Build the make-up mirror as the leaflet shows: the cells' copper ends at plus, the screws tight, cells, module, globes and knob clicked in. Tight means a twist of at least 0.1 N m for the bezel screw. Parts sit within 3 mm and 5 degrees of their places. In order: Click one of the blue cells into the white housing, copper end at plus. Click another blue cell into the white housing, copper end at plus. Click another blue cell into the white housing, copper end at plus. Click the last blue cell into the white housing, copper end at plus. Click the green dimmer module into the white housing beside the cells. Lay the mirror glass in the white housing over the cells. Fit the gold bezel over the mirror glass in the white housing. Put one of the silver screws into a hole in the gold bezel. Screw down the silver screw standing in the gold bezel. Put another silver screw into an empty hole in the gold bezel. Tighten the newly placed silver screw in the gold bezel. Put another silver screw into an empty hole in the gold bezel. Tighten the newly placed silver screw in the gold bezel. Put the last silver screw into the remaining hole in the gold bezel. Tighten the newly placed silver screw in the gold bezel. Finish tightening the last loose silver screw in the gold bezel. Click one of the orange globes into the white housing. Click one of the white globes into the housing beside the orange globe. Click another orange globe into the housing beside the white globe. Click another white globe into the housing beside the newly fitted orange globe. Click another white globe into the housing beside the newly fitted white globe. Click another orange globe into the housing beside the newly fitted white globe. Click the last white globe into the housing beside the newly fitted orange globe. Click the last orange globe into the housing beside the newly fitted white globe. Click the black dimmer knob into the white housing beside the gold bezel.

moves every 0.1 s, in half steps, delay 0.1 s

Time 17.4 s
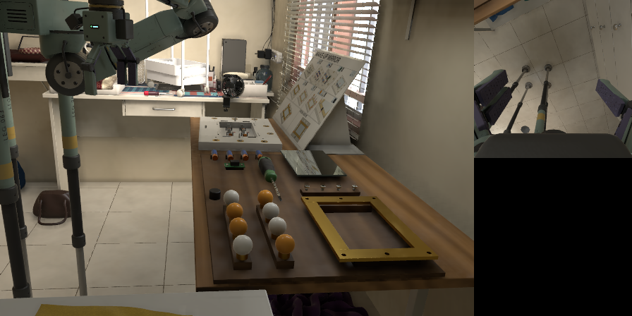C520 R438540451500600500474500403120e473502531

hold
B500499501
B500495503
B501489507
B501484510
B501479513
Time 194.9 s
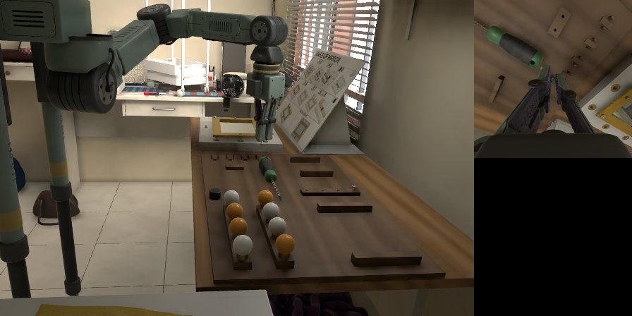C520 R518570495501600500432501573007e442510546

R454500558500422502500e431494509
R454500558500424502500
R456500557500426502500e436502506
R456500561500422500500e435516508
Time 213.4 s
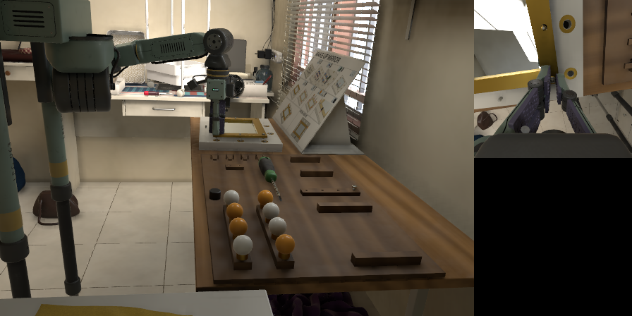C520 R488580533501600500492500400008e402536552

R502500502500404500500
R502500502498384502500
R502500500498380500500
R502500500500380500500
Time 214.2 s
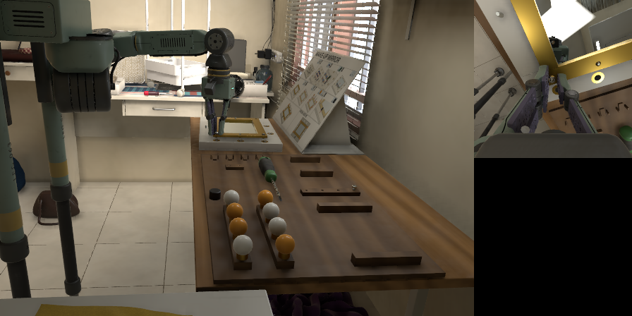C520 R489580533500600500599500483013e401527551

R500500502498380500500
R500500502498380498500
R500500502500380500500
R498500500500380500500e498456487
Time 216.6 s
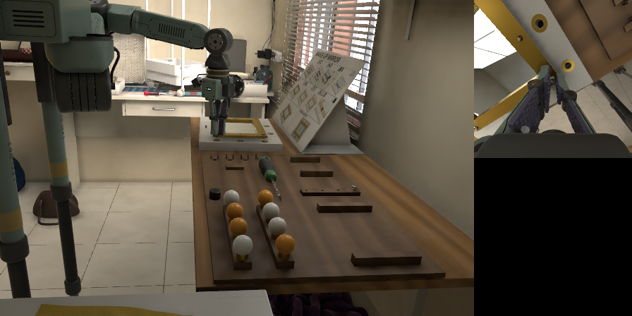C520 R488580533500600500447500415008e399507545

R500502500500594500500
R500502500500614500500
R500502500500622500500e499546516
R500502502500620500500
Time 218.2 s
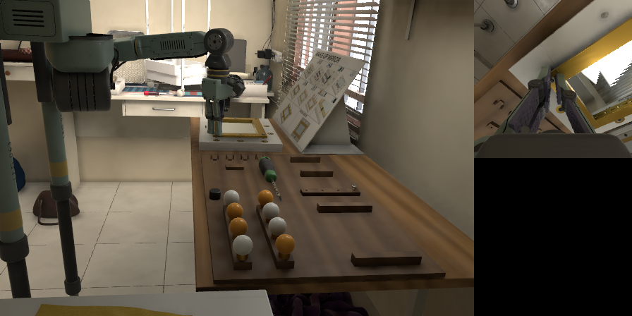C520 R489580534500600500562500578007e401533552

R502502498502620500500
R500502498502616500500e502502500
R500502498500618502500e502484498
R500502498500622502500
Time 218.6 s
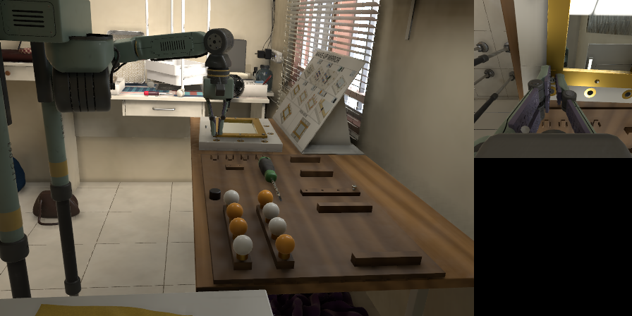C520 R489580533501600500600499501007e401532552

R500502498500622500500
R500502498500620500500e498496500
R500502498502616500500e498482498
R500502498502620500500
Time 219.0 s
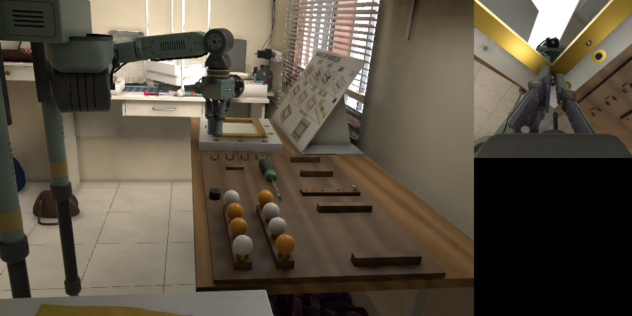C520 R489580533501600500564499423007e401532552

R500502500500612502500
R500502500500568502500
R500502500500524500500
hold
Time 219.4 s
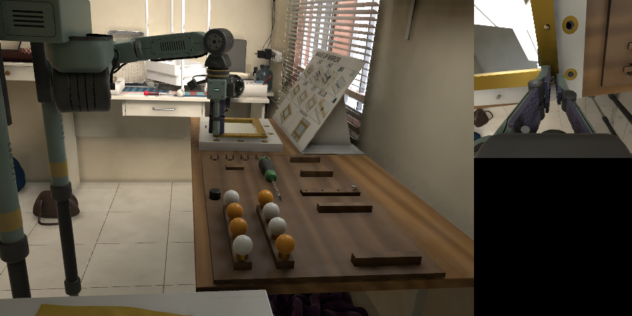C520 R488580533500600500495500400007e401534552

hold
R500502498500500500510
R500500498500490500506
R500500500500450500500
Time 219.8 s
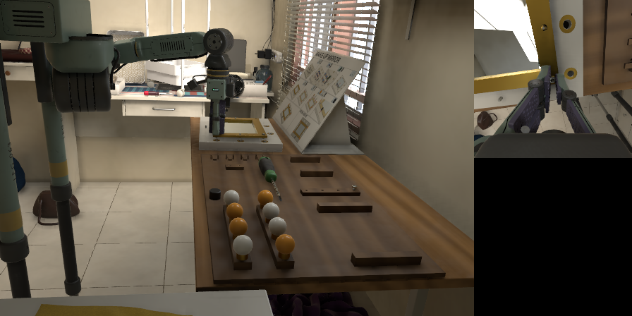C520 R488580533500600500492500400007e401534552

R502500500500406500500
R502500502498386500500
R502500502498380500500
R500500502500378500500
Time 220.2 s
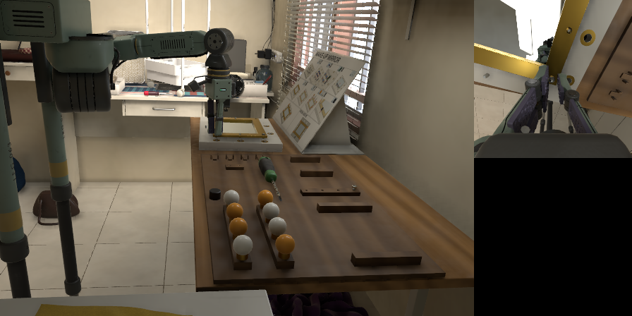C520 R489580533500600500547500412013e401530552

R502500502500380500500
R502502502500382500500
R500502502500382500500e498462491
R500500502500382500500
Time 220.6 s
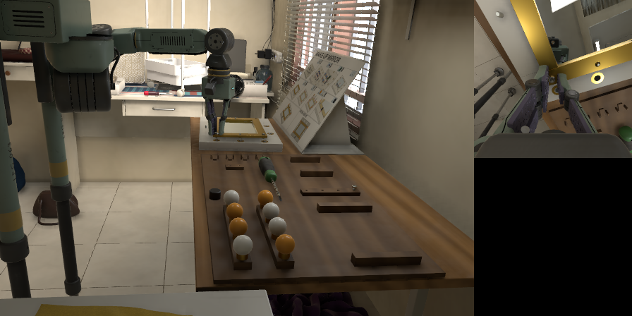C520 R489580533500600500599500483013e400524551

R500500502500380500500
R500502502498382500500
R500502502500380498500
R498500502500380500500
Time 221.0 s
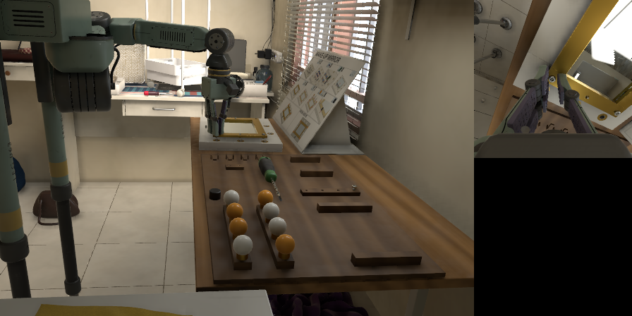C520 R489580534500600500576500565013e400516549

R498500500500382500500e499488496
R498502500500382500500e498500500
R498500500500382500500e498504502
R500500502500382500500e498500500
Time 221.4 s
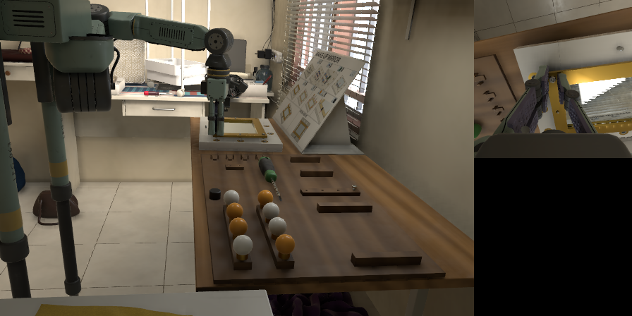C520 R488580534500600500496500600013e399512547

R500502500500382500500e498496498
R498502500500382500500e498506502
R498500500500380500500
R500502500500380500500e500504502
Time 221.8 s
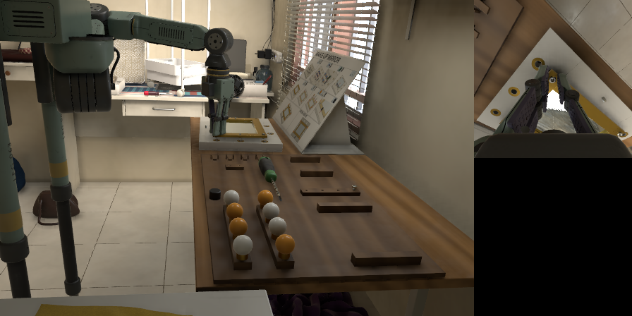C520 R488580534500600500420500560013e399512547

R500502498500382500500e502506502
R500502498500384500500e502508502
R500502500500382500500e502502500
R502502498500380500500
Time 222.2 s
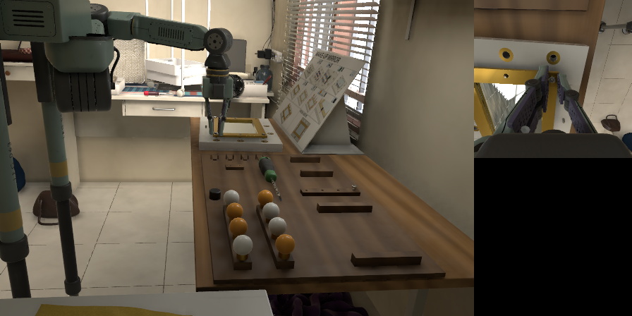C520 R488580533500600500403500476013e399512547

R502502500500390500487
R500502500500432500500
R500502500500474500500
R500502500
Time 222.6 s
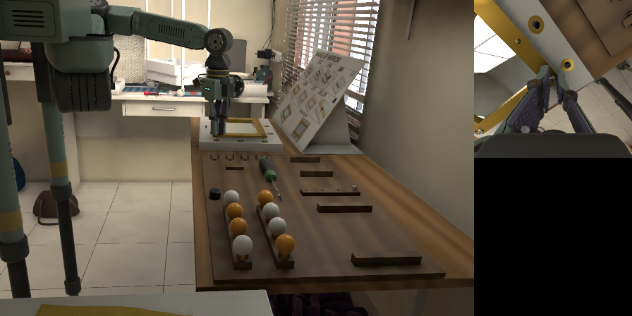C520 R488580533500600500445500417008e399507545

hold
hold
R500502500500510500500
R500502500500550500500
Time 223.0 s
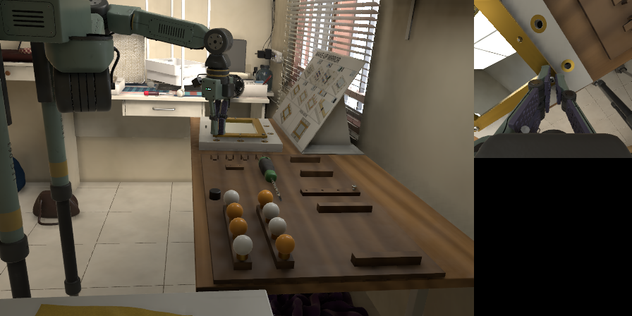C520 R488580533500600501446501416007e399507545

R500502502498594502500e497542516
R500504502498618502500
R500504502500622500500
R500504502500622500500
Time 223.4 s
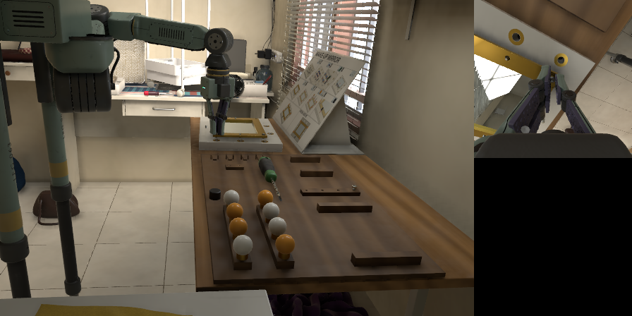C520 R488580533500600500409500458006e399513548

R500504502500624500500
R502504502500622500500
R502502502500622500500
R502502502500620500500
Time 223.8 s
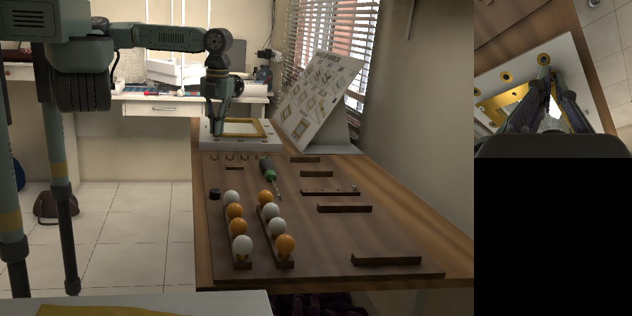C520 R488580534500600500411500546006e399521550

R502502500500622500500e506542509
R502502500500624500500
R502502500500624500500
R502502500502622500500
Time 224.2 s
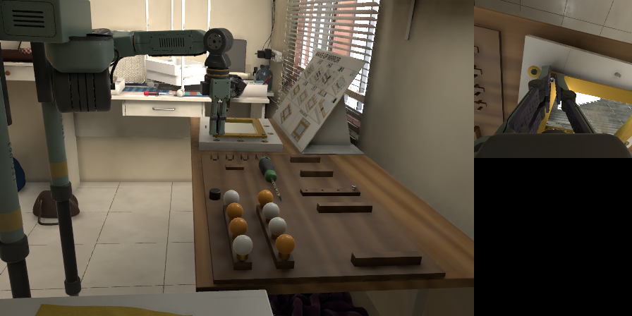C520 R488580534500600500479500598006e400529551

R502502498502622500500
R502502498500622500500e504502501
R502502498500624500500e502488498
R502502498500622500500
